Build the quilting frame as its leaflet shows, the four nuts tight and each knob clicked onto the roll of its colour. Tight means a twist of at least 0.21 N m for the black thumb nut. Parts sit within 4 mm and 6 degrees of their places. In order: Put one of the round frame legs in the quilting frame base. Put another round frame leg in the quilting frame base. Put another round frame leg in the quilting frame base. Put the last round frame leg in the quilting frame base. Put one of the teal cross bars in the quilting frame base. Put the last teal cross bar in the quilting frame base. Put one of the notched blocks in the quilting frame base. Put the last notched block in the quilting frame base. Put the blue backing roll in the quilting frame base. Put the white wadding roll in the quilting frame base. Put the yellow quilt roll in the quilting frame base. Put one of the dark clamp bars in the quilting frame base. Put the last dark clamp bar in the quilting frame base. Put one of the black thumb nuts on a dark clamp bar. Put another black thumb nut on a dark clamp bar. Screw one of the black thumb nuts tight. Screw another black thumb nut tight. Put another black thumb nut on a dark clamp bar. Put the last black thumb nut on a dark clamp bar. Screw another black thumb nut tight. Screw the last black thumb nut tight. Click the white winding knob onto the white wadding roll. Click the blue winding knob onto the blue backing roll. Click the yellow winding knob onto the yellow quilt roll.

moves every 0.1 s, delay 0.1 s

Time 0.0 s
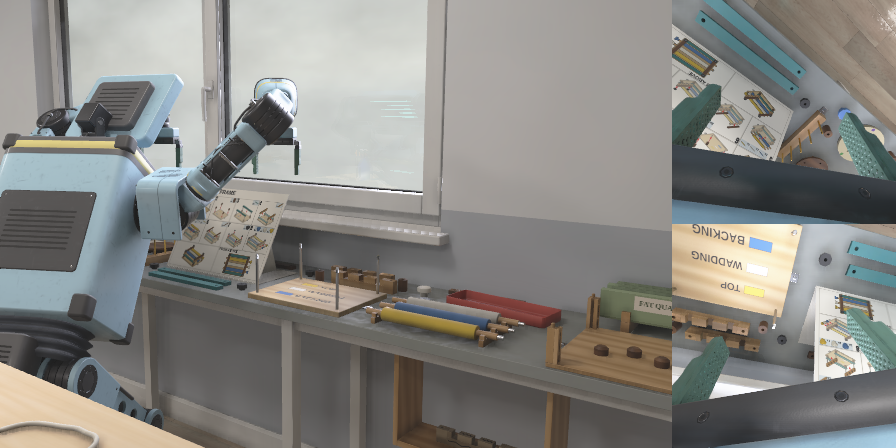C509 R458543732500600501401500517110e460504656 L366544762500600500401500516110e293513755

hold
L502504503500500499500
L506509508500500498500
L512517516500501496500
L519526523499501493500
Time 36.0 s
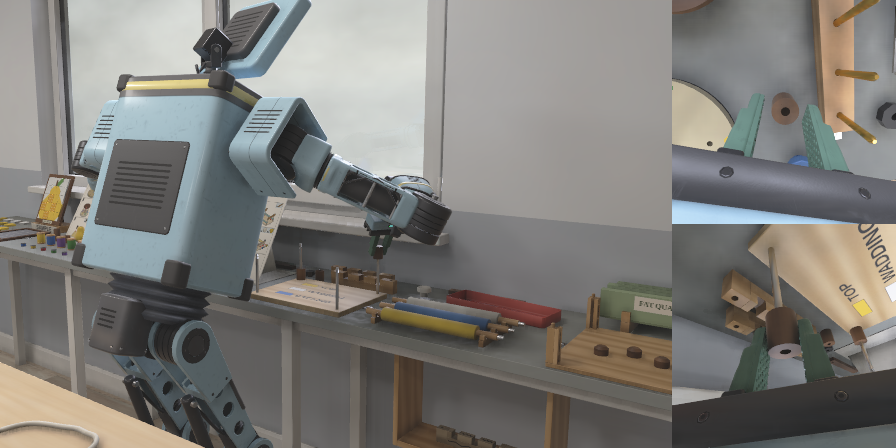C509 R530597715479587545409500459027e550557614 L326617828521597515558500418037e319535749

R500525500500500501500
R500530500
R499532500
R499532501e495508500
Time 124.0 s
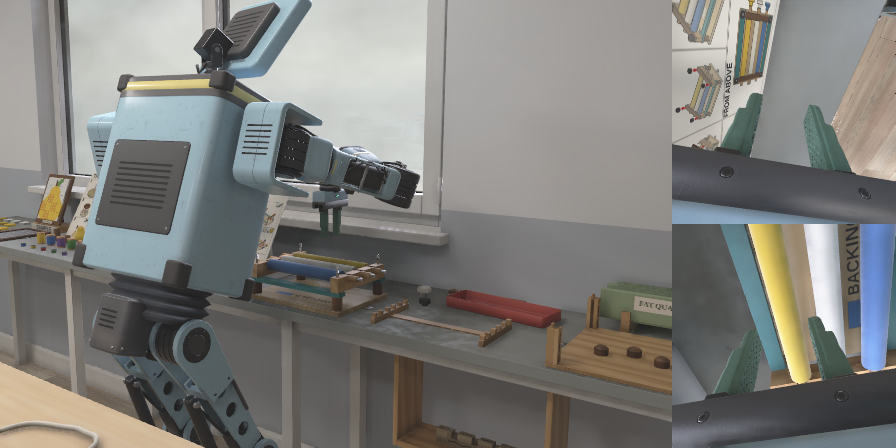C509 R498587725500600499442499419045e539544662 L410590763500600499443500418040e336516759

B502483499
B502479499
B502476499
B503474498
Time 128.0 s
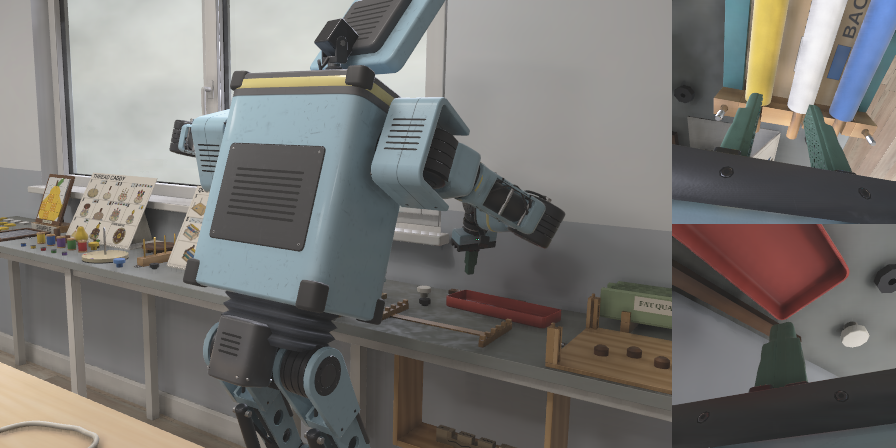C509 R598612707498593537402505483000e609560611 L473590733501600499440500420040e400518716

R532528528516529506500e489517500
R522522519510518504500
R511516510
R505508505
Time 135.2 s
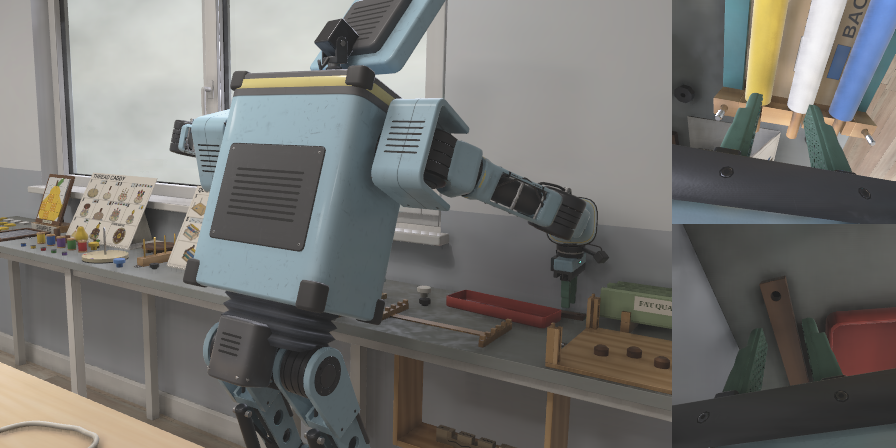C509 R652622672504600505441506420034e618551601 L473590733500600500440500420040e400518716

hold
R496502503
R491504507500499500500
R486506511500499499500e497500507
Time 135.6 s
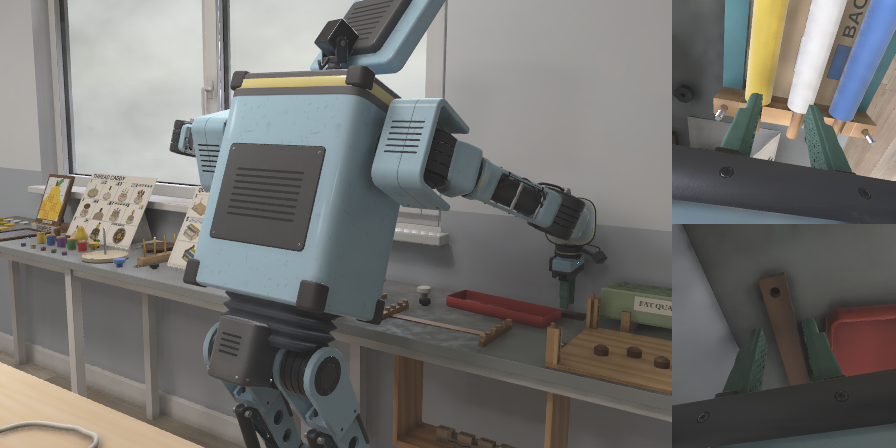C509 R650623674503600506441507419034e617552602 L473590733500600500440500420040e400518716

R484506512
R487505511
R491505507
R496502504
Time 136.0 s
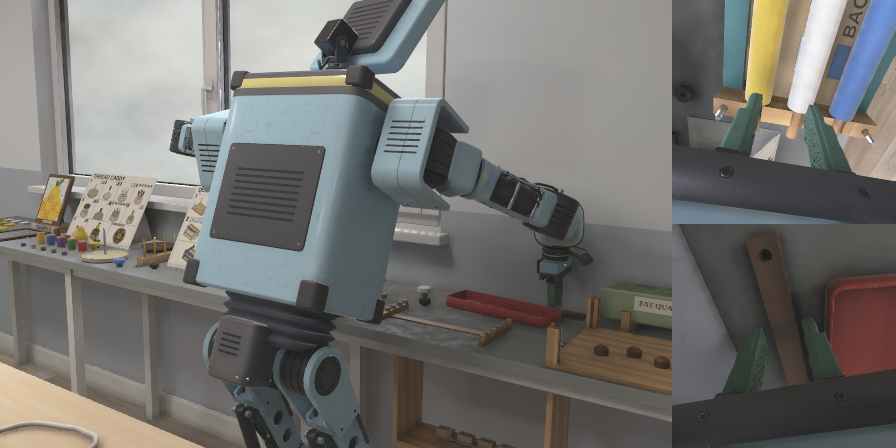C509 R645625678504600505442507419034e616553605 L473590733500600499440500420040e400518716

hold
hold
hold
R500501500
R500504500
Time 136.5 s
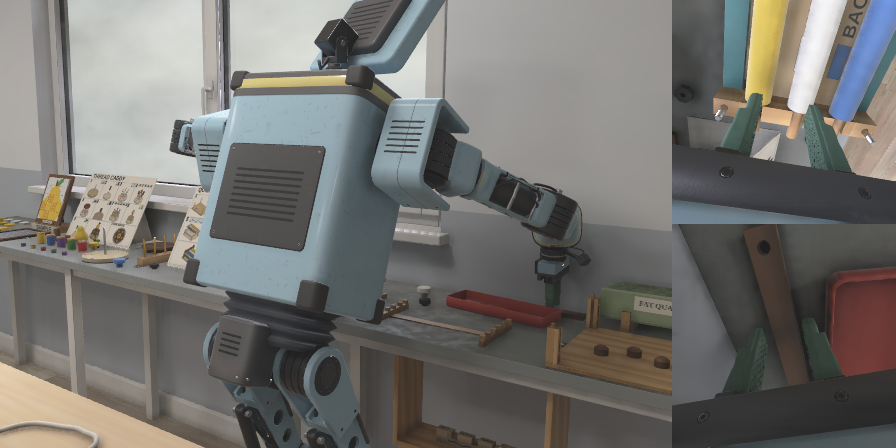C509 R644625679504600506442507419034e615553606 L473590733500600499440500420040e400518716

R499506500
R499506500
R500506500
R500506500
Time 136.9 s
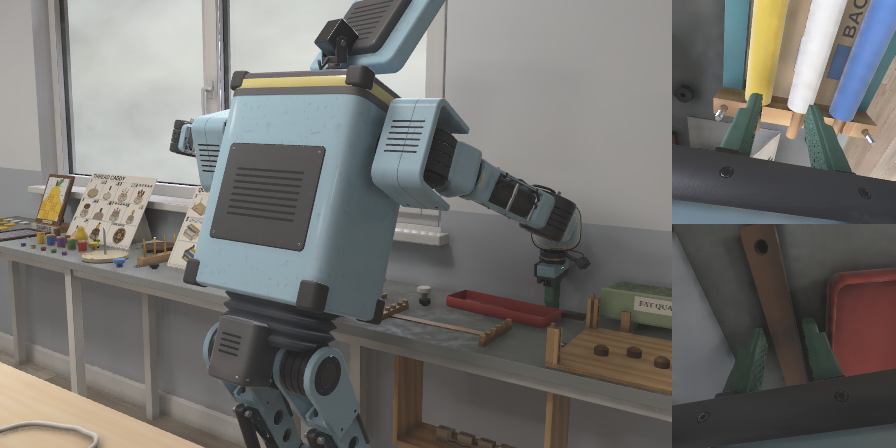C509 R644628679504600506442507419034e614554606 L473590733500600499440500420040e400518716

R500504500
hold
hold
R500500500500500500466
hold
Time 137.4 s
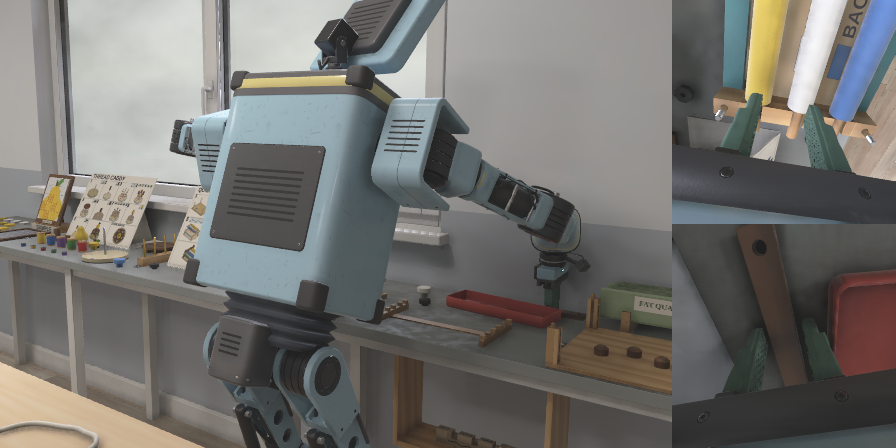C509 R644629679504600506441507419034e614554607 L473590733500600499440500420040e400518716

hold
hold
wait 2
R500491499
R499480499
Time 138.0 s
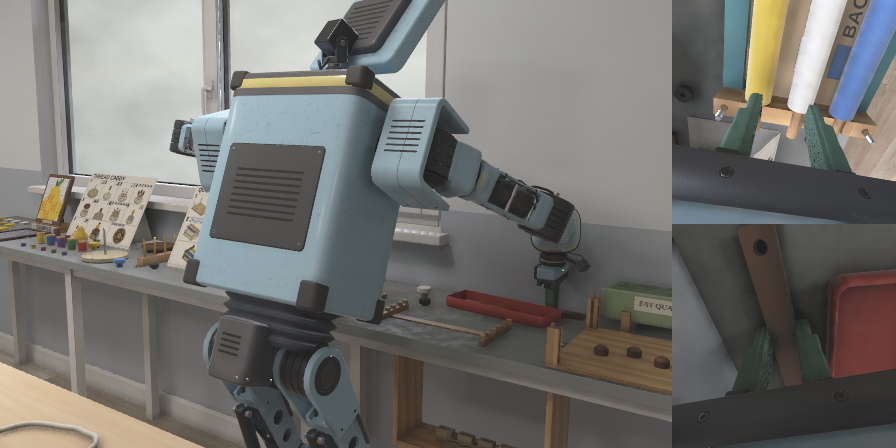C509 R644629679504600506441507419023e614554607 L473590733500600499440500420040e400518716

R495466500501498500500
R485459502500494500500
R467465507499484500500
R449476511499476501500e503492500
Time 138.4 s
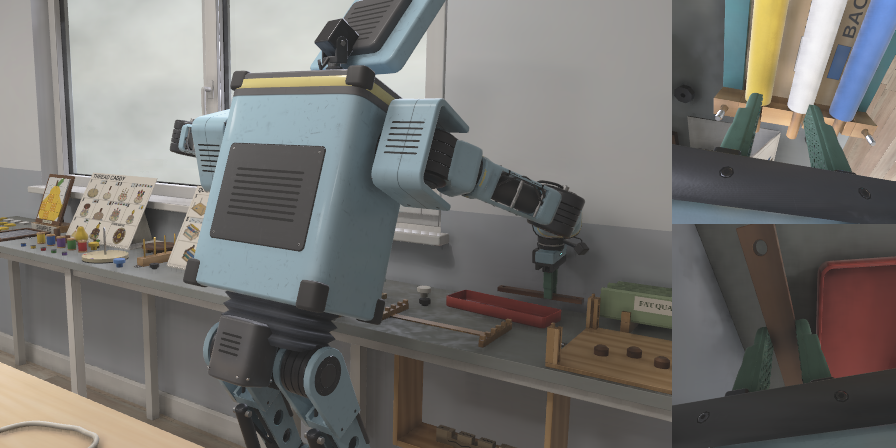C509 R641615679505600506445508417023e618550602 L473590733500600499440500420040e400518716

R439484513499474501500
R437487513499474500500
R437489513499475500500
R439488513499476501500
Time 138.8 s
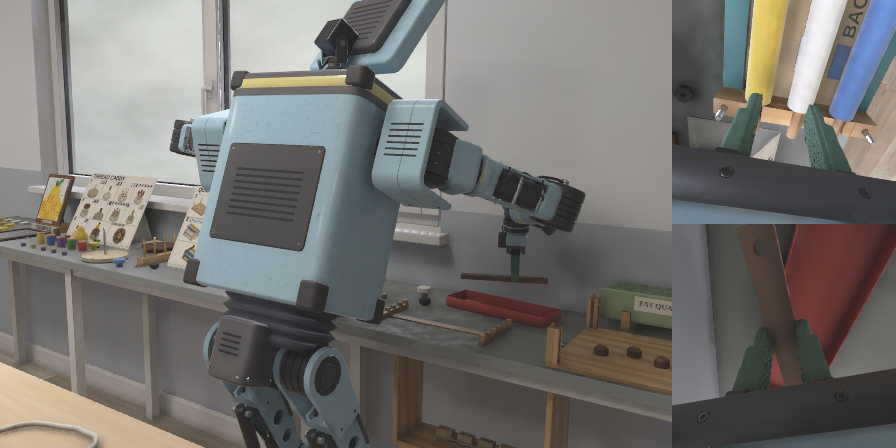C509 R616607684502600506480507402023e618548604 L473590733500600499440500420040e400518716

R438488513500476501500
R438488513500476500500e487496525
R438488513499476500500e484495529
R438488513499476500500e480496531
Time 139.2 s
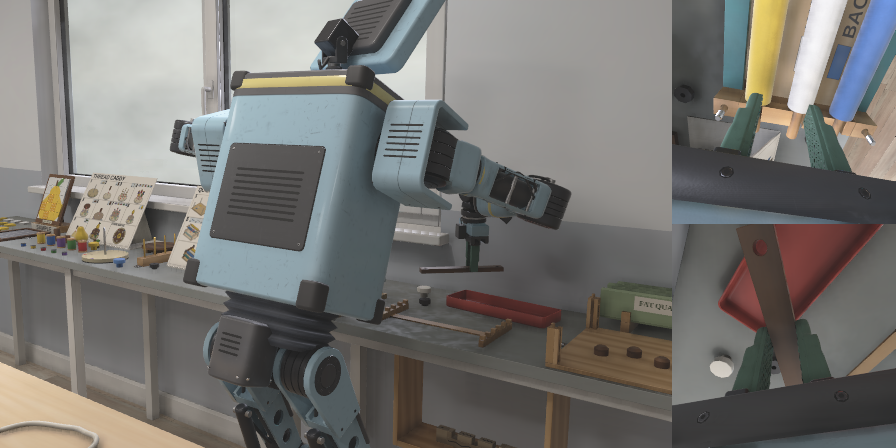C509 R589602690500600506517506402023e613548613 L473590733500600499440500420040e400518716

R438489512499476500500e477497531
R438488513500475501500e473495532
R438489513500476501500
R439488513500476500500
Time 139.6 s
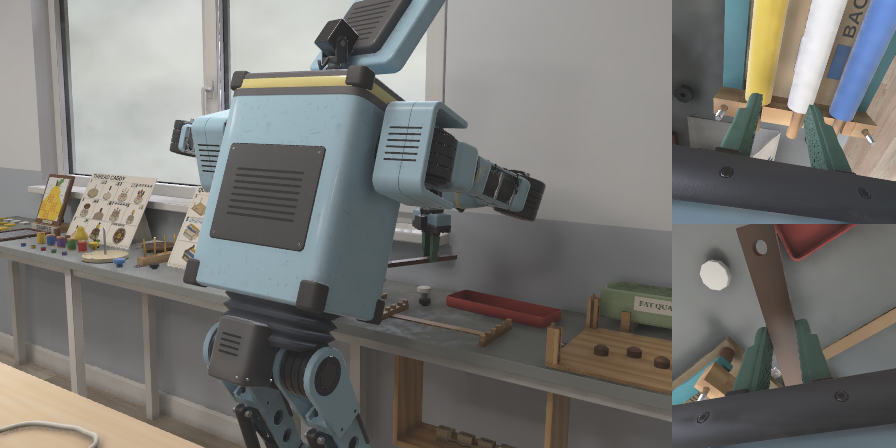C509 R558596696497600505556505417023e599545631 L473590733500600500440500420040e400518716

R445491511499476500500
R453494510499478500500
R467500507500486500500
R481504504
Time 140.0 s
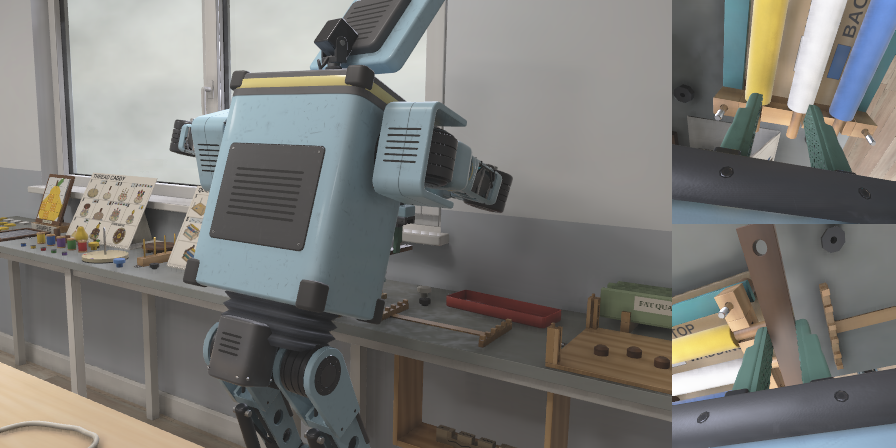C509 R535593701497600502580504441023e586543641 L473590733500600499440500420040e400518716

R492504501
hold
hold
R500500500
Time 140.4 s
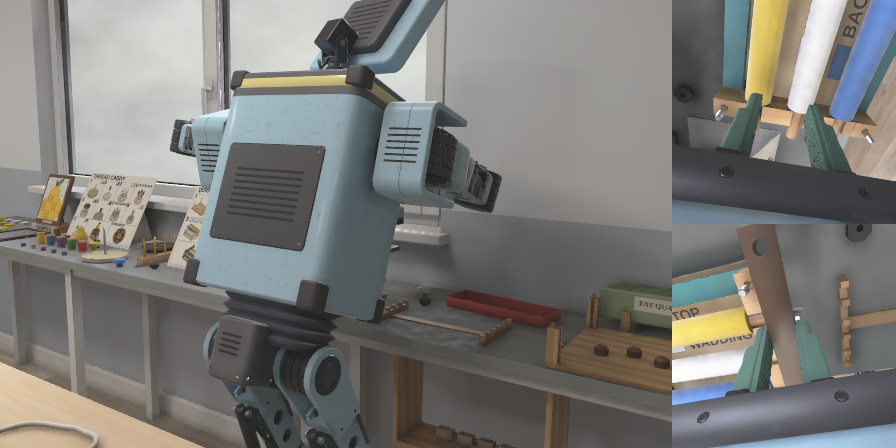C509 R531594701496600503581505442023e584544642 L473590733500600499440500420040e400518716

R499500500
R494501499
R488502498
R482503497
R479503497499500500500
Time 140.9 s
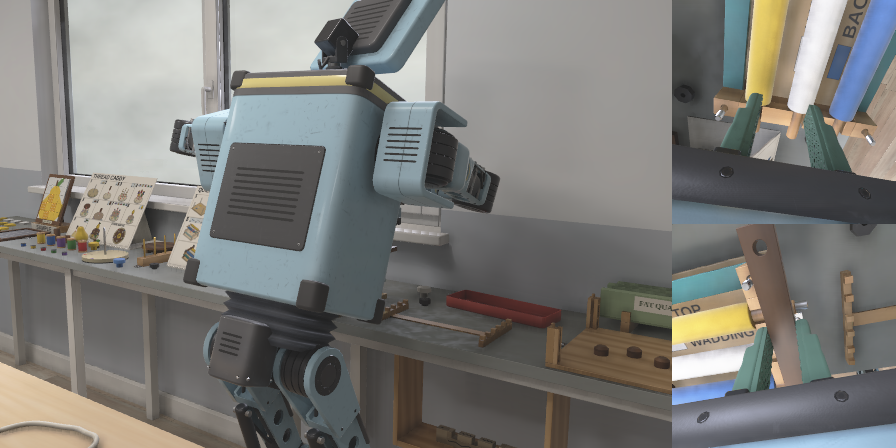C509 R528595701496600503581505442023e581545643 L473590733500600499440500420040e400518716

R482502497
R488502498
R494505499
R498509500
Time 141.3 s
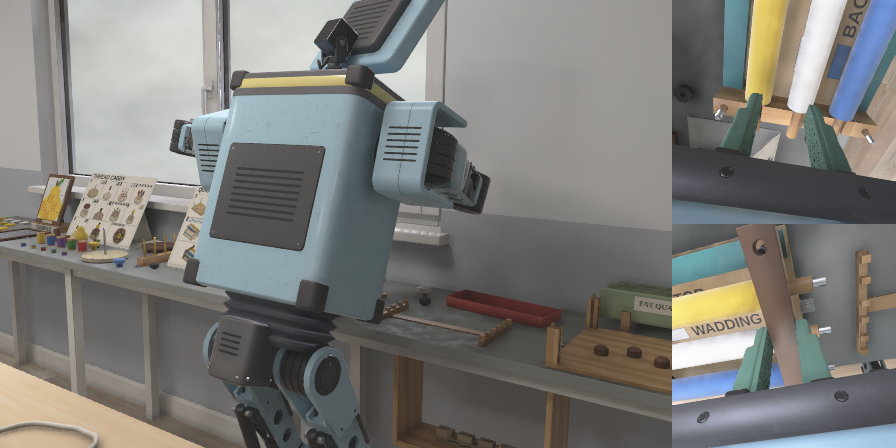C509 R521596700497600502581504442023e578546645 L473590733500600499440500420040e400518716

R499510500
R500511500
R500510500
R500509500
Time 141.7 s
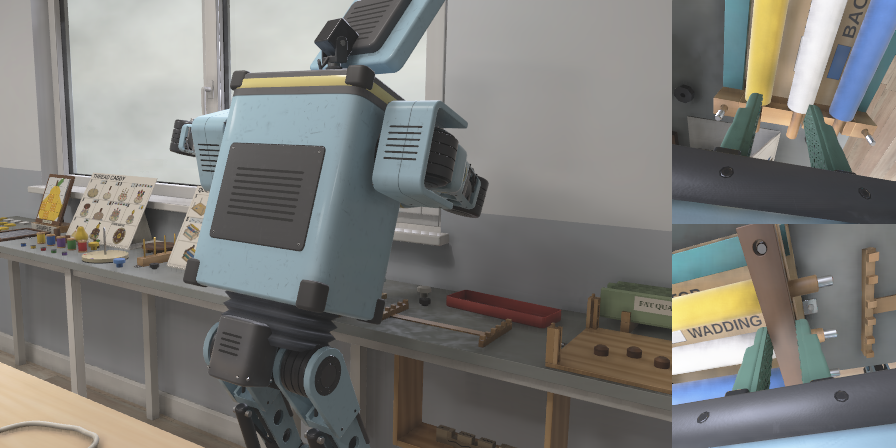C509 R521601700496600502581504442023e577548644 L473590733500600499440500420040e400518716

R500505500
hold
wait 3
R500501500
R500503500500500500513
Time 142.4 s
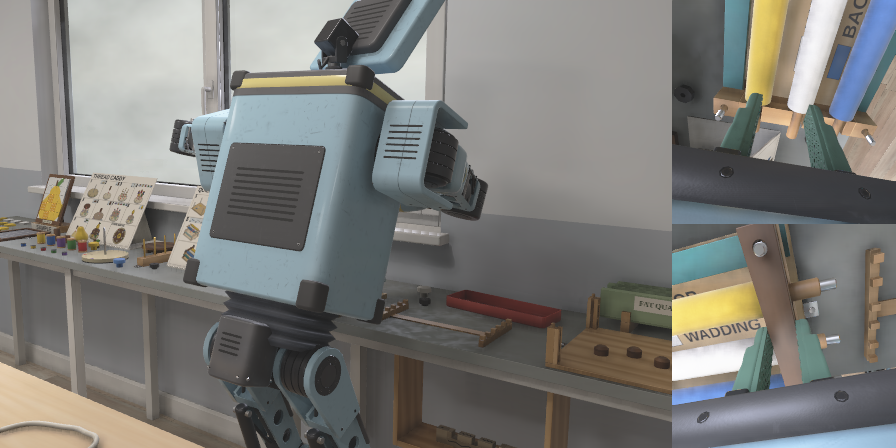C509 R521602700496600502581504442023e577549644 L473590733500600499440500420040e400518716

hold
hold
R500500500
hold
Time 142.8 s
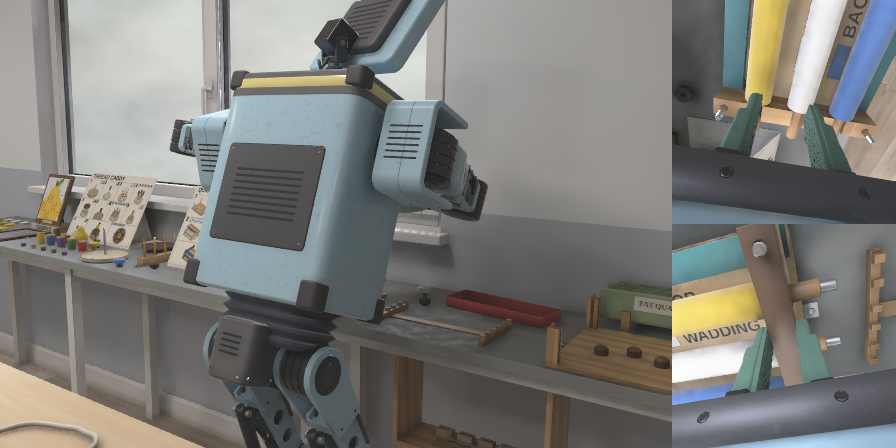C509 R521603700496600502581504442023e577549644 L473590733500600499440500420040e400518716

hold
hold
hold
R504492499 L497500495500501500506
R511485497501502500464 L493500488500503500500
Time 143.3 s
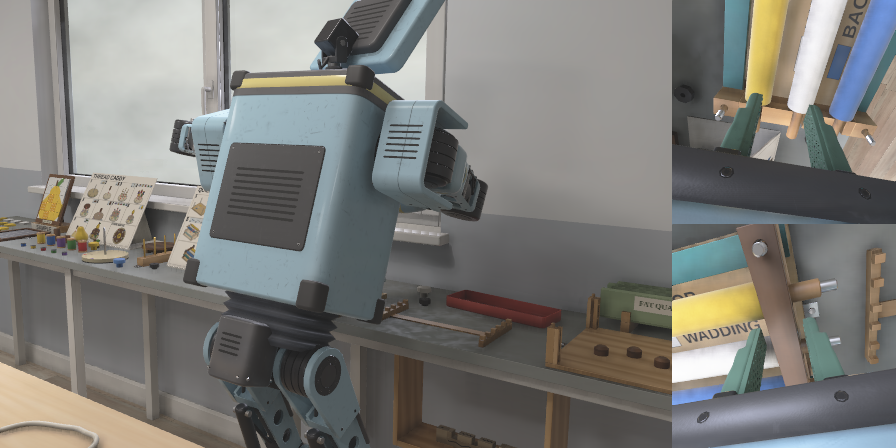C509 R521603699496600502581504442036e577548644 L473590733500600499440500420040e399518716

R525483492502513501500e528493489 L487500480500505500500
R540485488504526502500 L484501474500507500500
R552486486505533503500 L483500473501507500500
R557489484505535503500 L484500475500507501500
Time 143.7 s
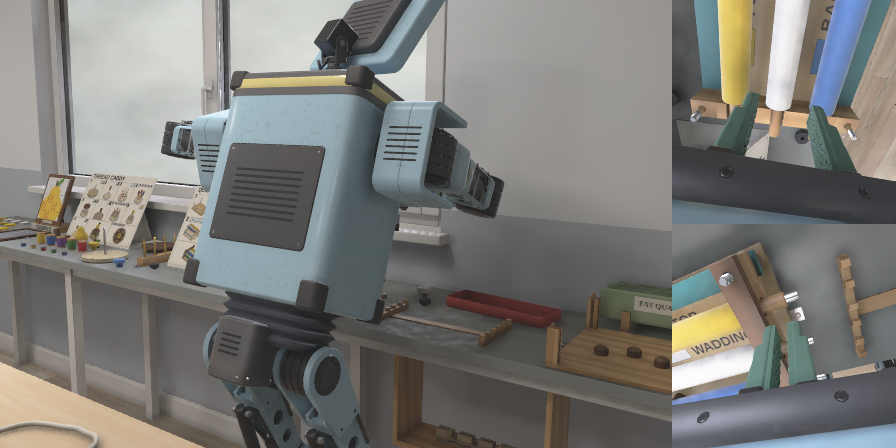C509 R534596696496600508563509423000e593547635 L467590723501600500433500425046e391520710

R560491483505535503500 L487500481500506501500
R560491483504535504500 L492500488500503500500
R560491483504535504500 L497500494500501500500
R560491483505535503500
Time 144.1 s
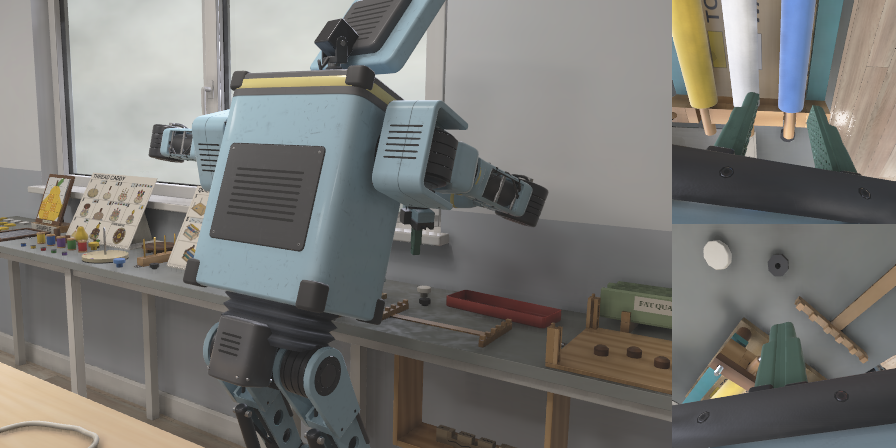C509 R558592689497599516520517403000e607549621 L462590716500600500429500430046e387521706

R561491483505535502500
R560491483504534503500
R554492484504531503500 L499500500
R547493487504527502500e513493470
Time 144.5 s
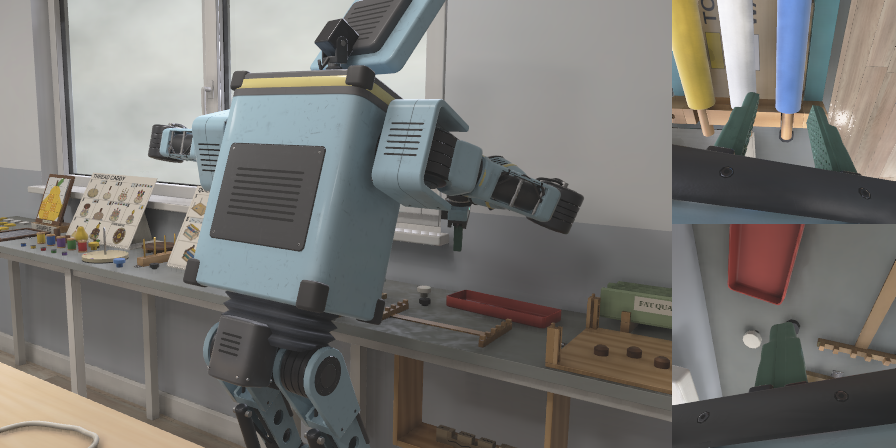C509 R587587681503597524462524411000e620548598 L462590716500600500428500430046e387521706

R534494491503519501500
R522496494501512501500
R510499497500506500500
hold
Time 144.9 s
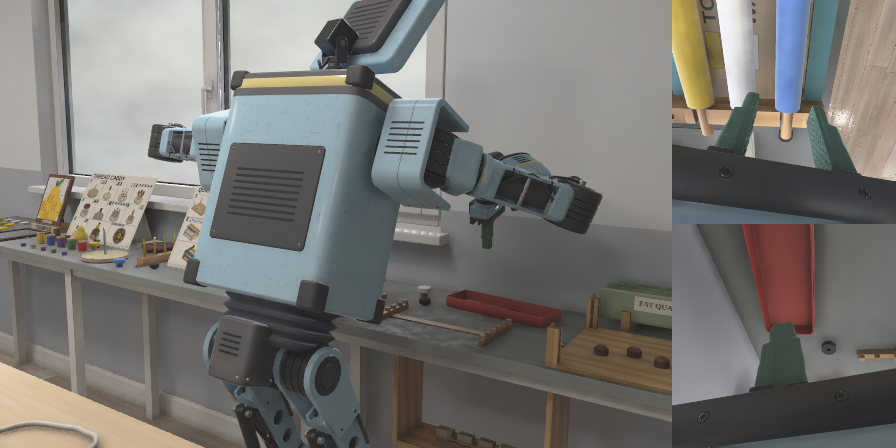C509 R601585677508596526439526425000e623546592 L462590716500600500428500430046e387521706

hold
hold
R500500500 B500501500
B500504500
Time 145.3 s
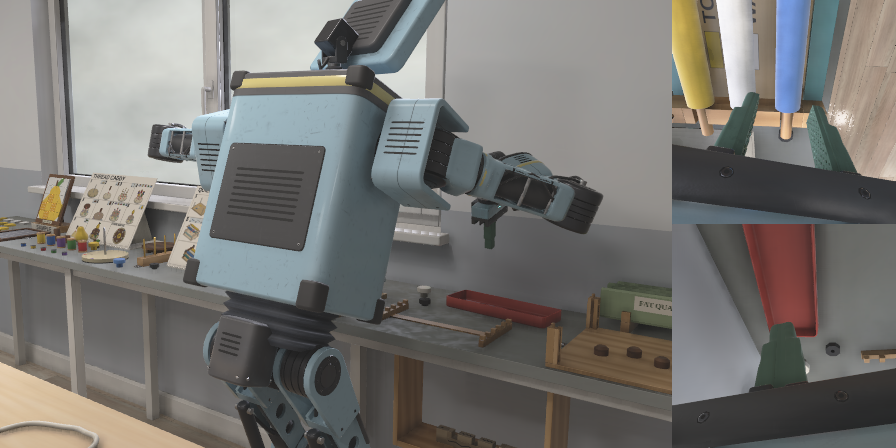C509 R601585677509596526439526425000e623546592 L462590716500600500428500430046e387521706

B499508500
B498512500
B498516500
B498520500
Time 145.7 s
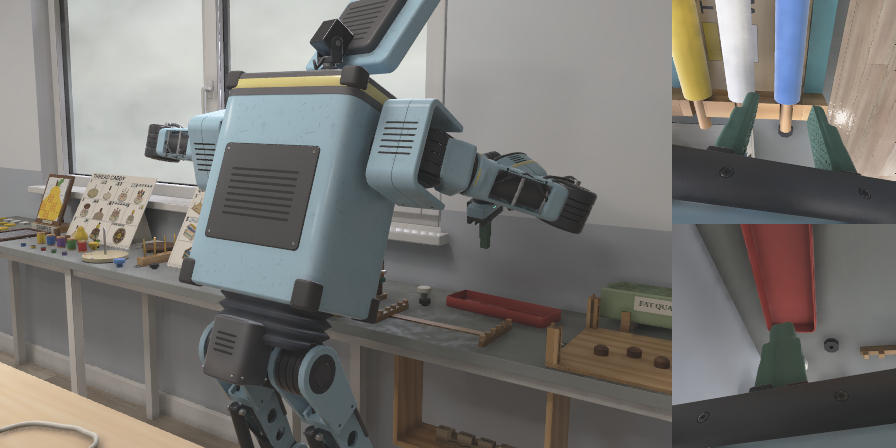C509 R596585679509596526439526425000e618546594 L458590718500600500428500430046e383521709

B497523500
B496526501
B496529501
B496532500
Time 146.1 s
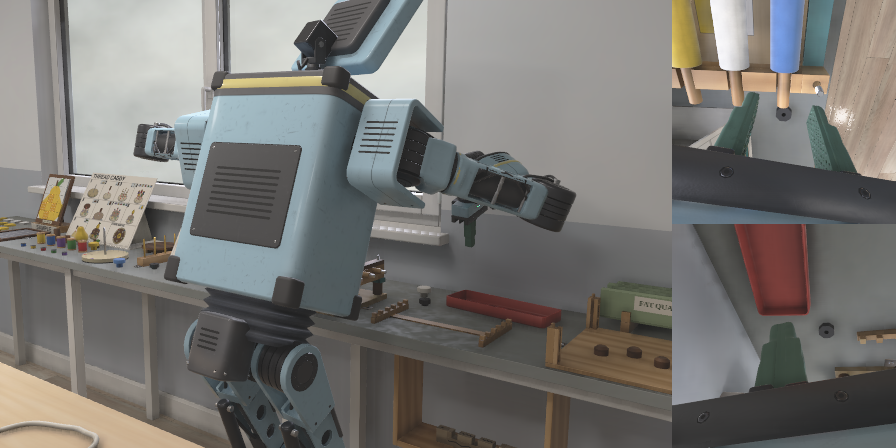C509 R586585685508596526439526425000e608546600 L447590724500600500429500430046e372521714

B496534500
B496536500
B496537500
B495537500
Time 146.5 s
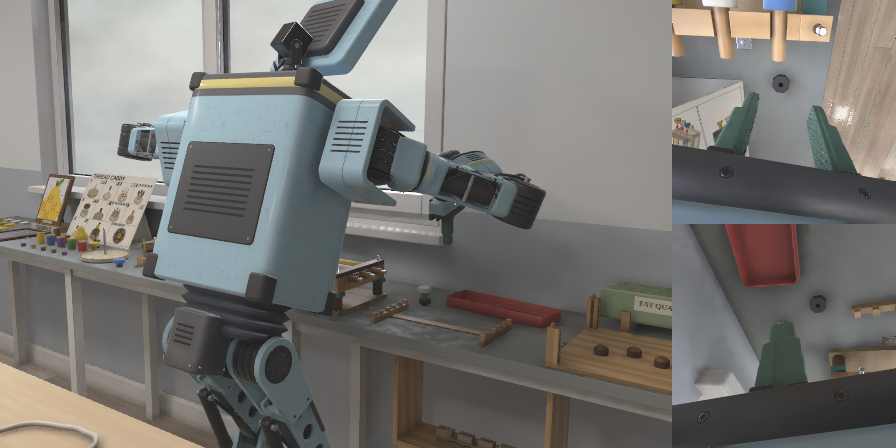C509 R572585693509596526439526425000e595546608 L433590732500600500429500430046e359521722

B495537501
B496537501
B496536500
B496535500
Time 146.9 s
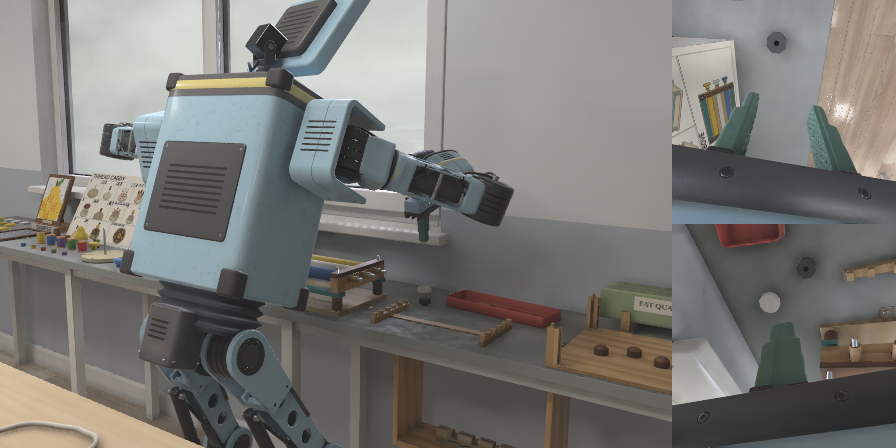C509 R558585701509596526440526425000e580546616 L419590739500600500429500430046e344521730

B496534500
B496532501
B496529501
B496526500
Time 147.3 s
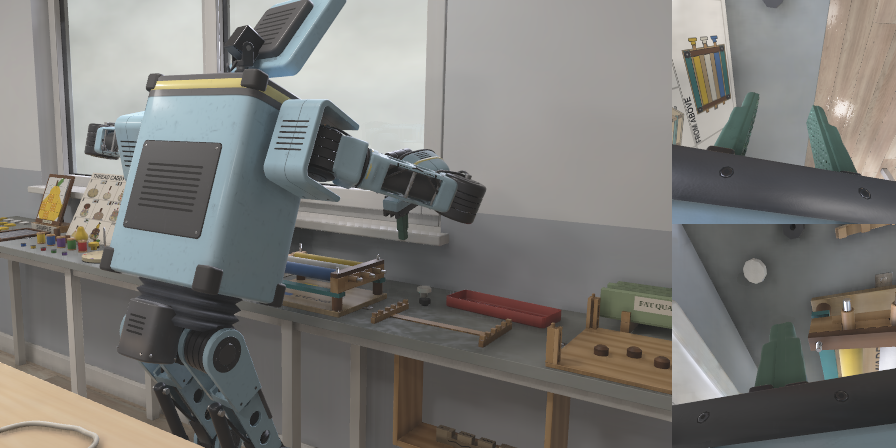C509 R545585708509596526440526425000e568546623 L406590746500600500429500430046e331521736

B497523500
B498520500
B498516500
B498512500
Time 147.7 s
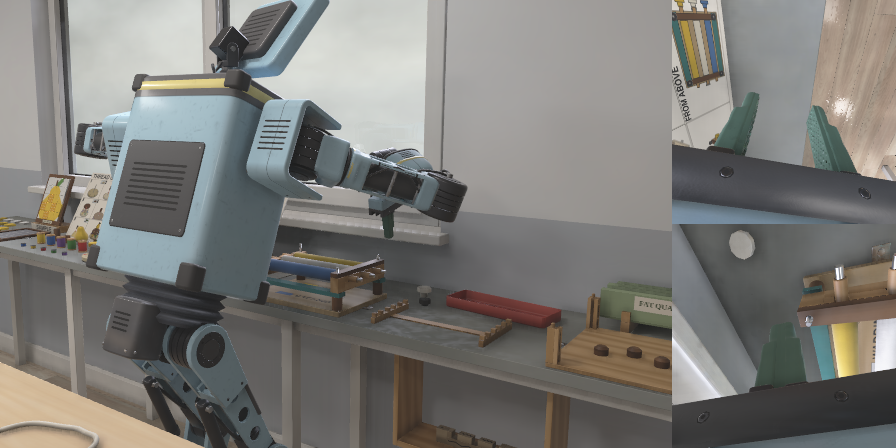C509 R537585712509596526440526425000e560546627 L398590751500600500429500430046e323521740

L501500499 B499509500
hold
B500502500
B501504500
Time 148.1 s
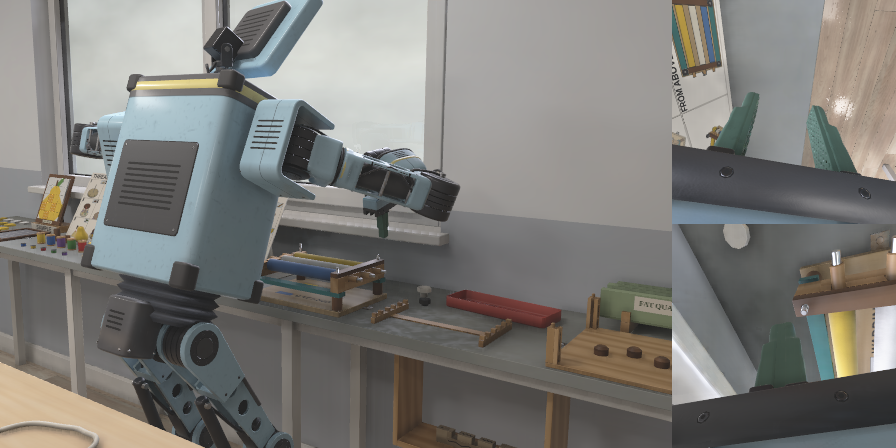C509 R535585714509596526440526425000e557546628 L396590752500600500429500430046e321521742

B501509500
B502514500
B502519500
B503523500
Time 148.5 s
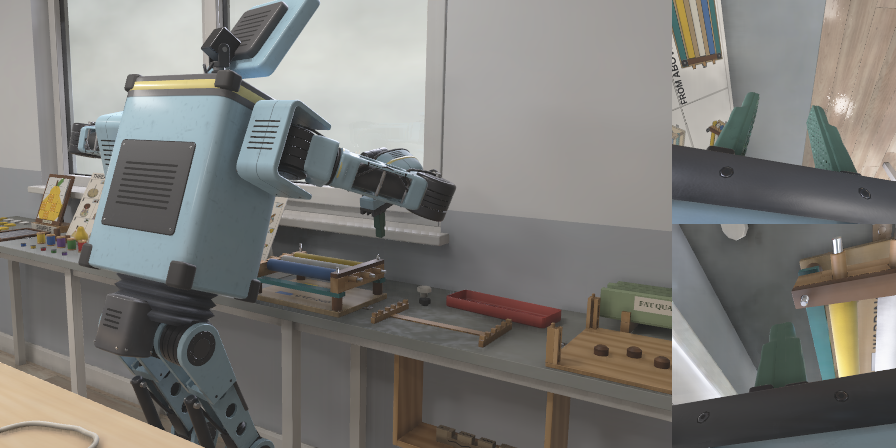C509 R531585717508596526440526425000e553546632 L392590755500600500429500430046e317521746

B503526500
B504528501
B504531501
B504533500
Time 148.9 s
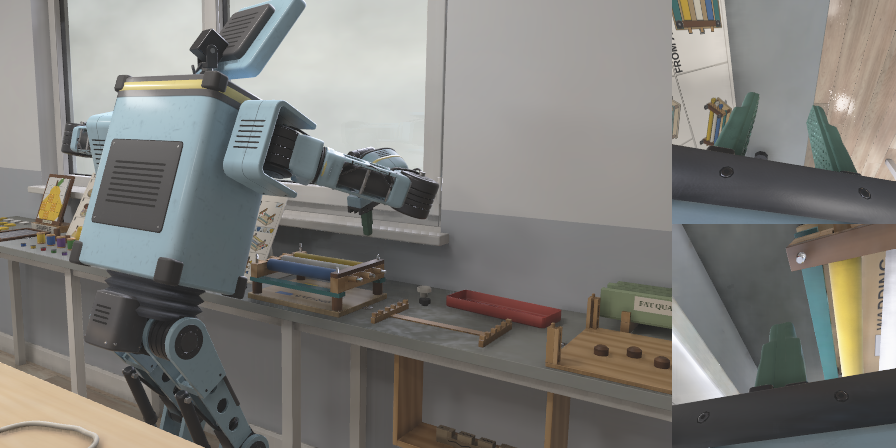C509 R523585725508596526440526424000e547546639 L384590763500600500429500430046e310521752

B504535500
B505536500
B505537500
B505537500
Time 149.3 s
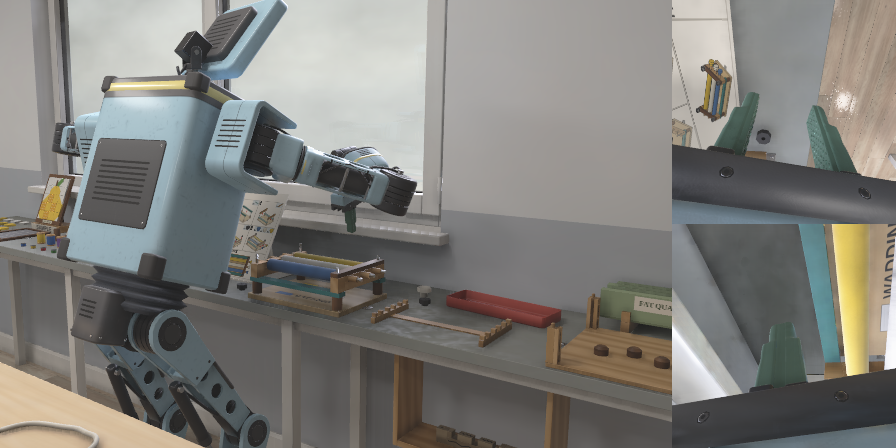C509 R511585735508596526440526424000e535546649 L372590773500600500429500430046e299521762

B505536500
B504535500
B504533500
B504531500
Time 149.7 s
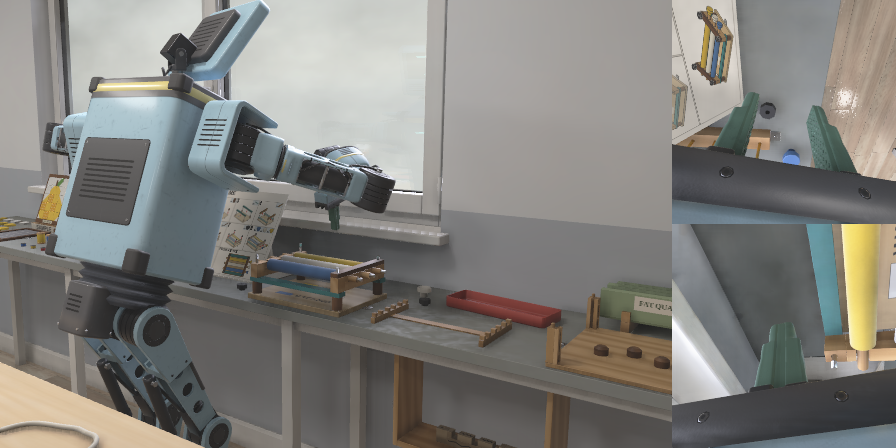C509 R498585748508596526440526424000e521546663 L359590786500600500429500430046e284521776

B504529500
B503525500
B503521500
B502517500
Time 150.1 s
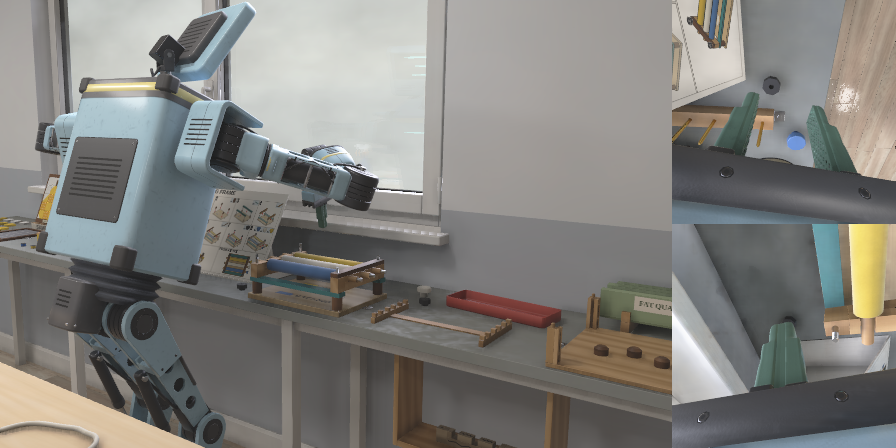C509 R489585756509596526440526424000e512546670 L351590794500600500429500430046e276521783

B501514500
B501509501
B501505501
hold
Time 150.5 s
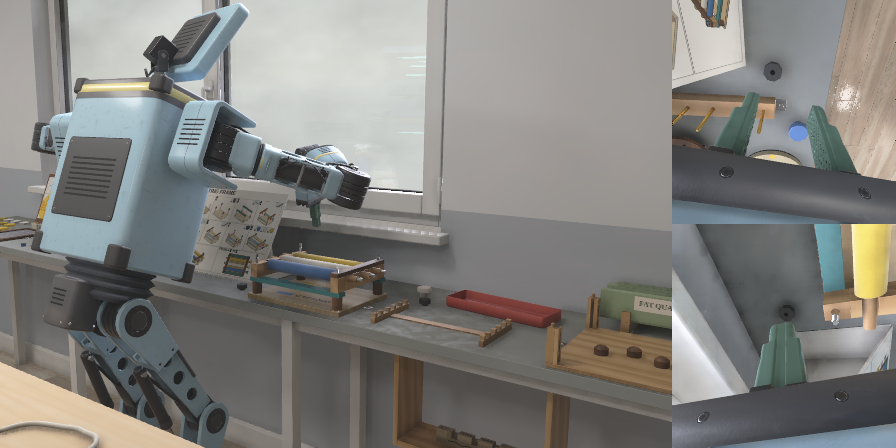C509 R486585759509596526440526424000e509546674 L347590796500600500429500430046e272521786

hold
hold
hold
hold
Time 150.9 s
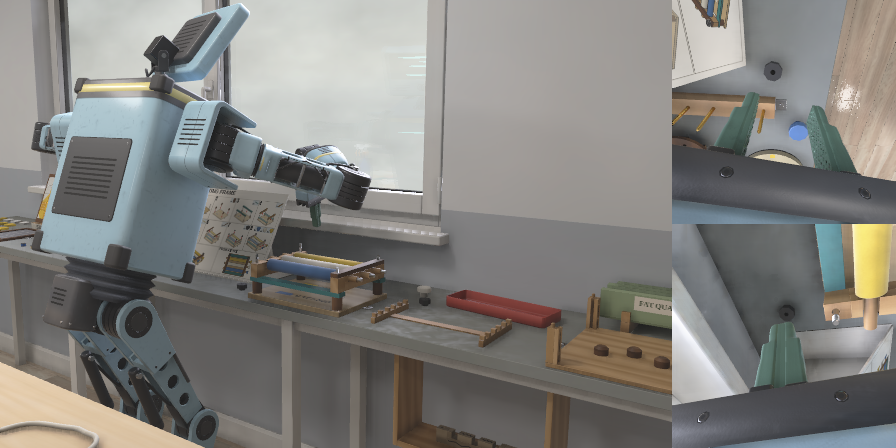C509 R486585759508596526440526424000e509546674 L347590796500600500429500430046e273521786

hold
Re504488499
Re507477499
Re507474499
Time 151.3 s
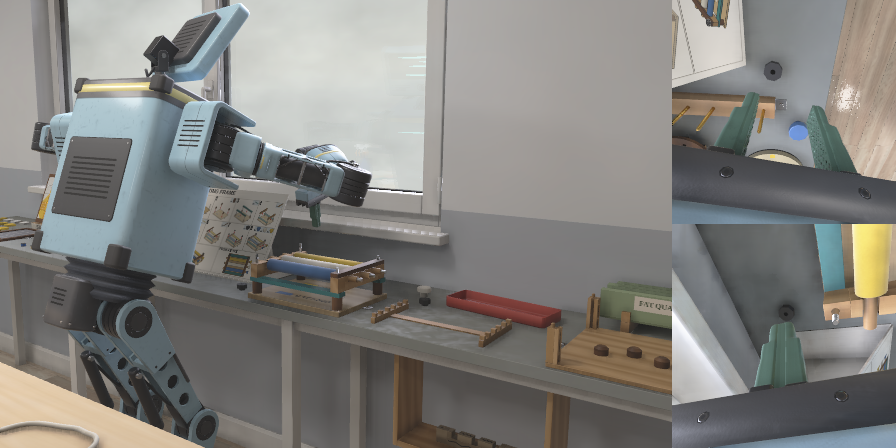C509 R486585759509596526440526424000e511541673 L347590796500600500429500430046e272521786

Re506475500
Re505475500
Re503475501
Re502474501
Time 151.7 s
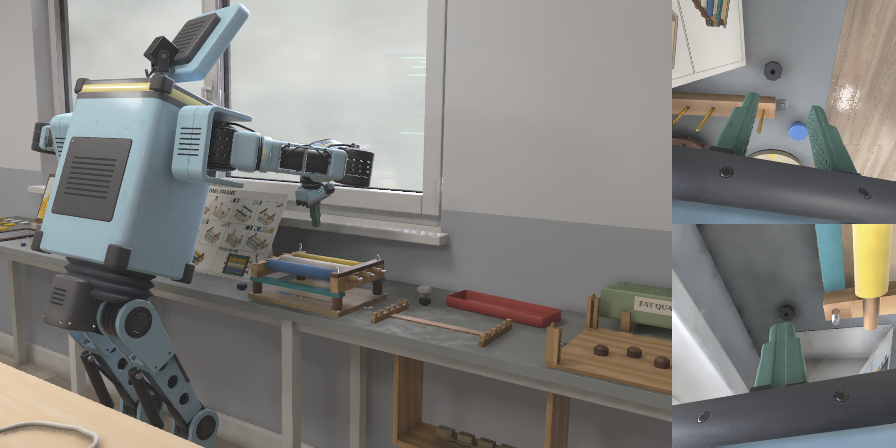C509 R486585759509596526440526424000e513530674 L347590796500600500429500430046e272521786

Re501474502
Re501475502
R500500500e500475503
Re498475505
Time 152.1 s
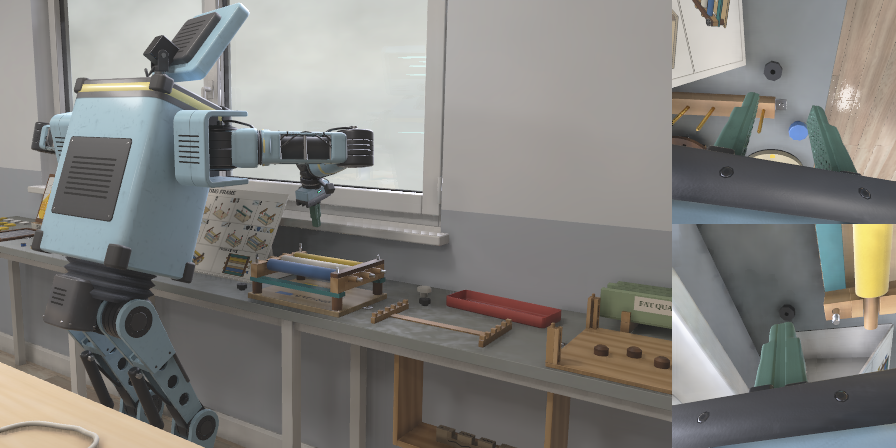C509 R486585759508596526440526424000e513519675 L347590796500600500429500430046e272521786

R500499500e497474504
Re496474505
R501500499e496481505
hold
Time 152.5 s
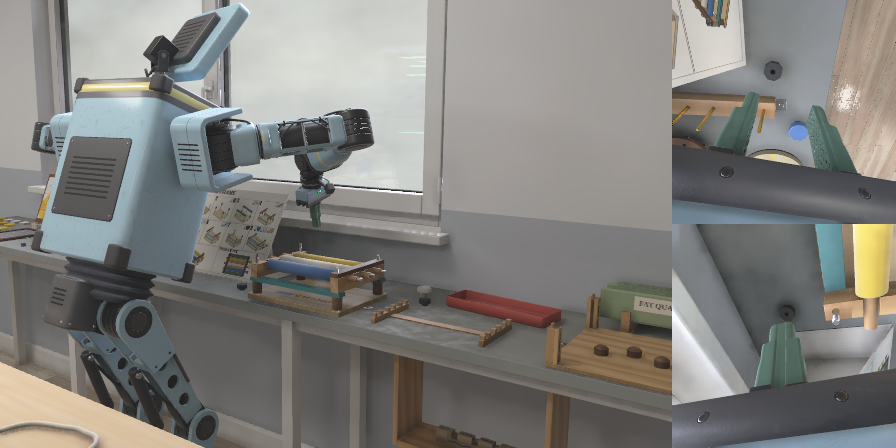C509 R486585759508596526440526424000e511509677 L347590796500600500429500430046e272521786

hold
hold
hold
R496505508503499502500
R492510517506498503500
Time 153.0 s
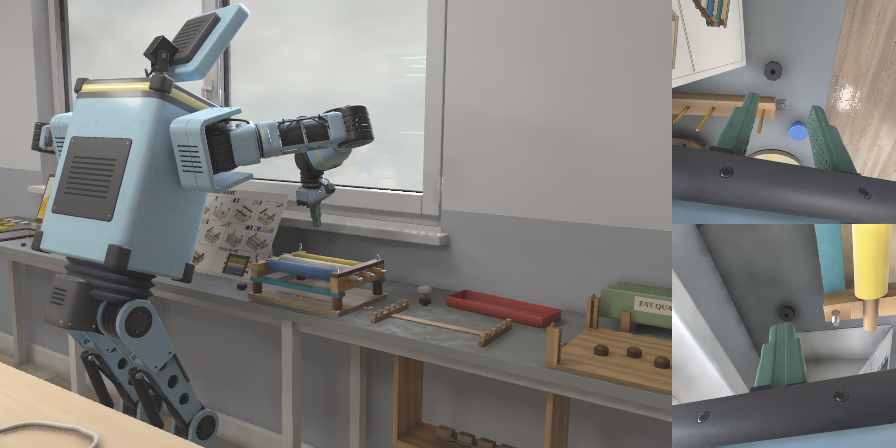C509 R486585759508596526440526424000e511509677 L347590796500600500429500430046e272521786

R490514524508497504500
R488516528510496506500
R487517529511495507500
R486517529512495506500e497518511
